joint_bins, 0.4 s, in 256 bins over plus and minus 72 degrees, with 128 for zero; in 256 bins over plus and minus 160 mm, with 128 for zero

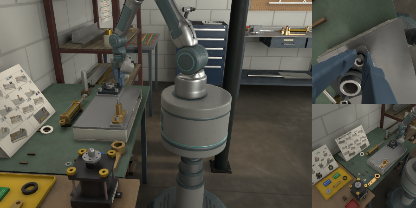R joints 26 26 123 -1 31 -75, 423 -195 928, -1 0 -100, -76 65 1, 18. Torso joints 207. Base. Camera 68 1198 1441, 10 -91 -41, -99 -11 0

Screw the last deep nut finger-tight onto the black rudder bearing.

126 129 126 127 129 220 0 128 128 128 128
